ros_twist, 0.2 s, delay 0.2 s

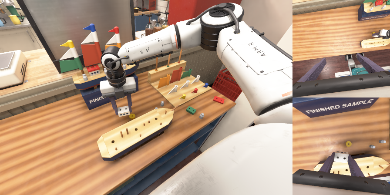R 503 -147 114, 0 0 -100, -30 -95 0, 51. L 434 270 516, 0 0 -100, 0 -100 0, 128. Base. Head -32 44. Camera 140 -44 548, 61 -38 -69, -53 -85 0

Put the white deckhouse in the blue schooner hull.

right_twist: {linear: {x: -0.170, y: 0.061, z: 0.062}, angular: {x: 0.01, y: -0.01, z: 0.48}}
right_gripper: {position: 0.041}
left_twist: {linear: {x: 0.000, y: 0.000, z: 0.000}, angular: {x: 0.00, y: 0.00, z: 0.00}}
left_gripper: {position: 0.128}
cmd_vel: {linear: {x: 0.000, y: 0.000}, angular: {z: 0.00}}
head: {pan: 0.00, tilt: 0.00}
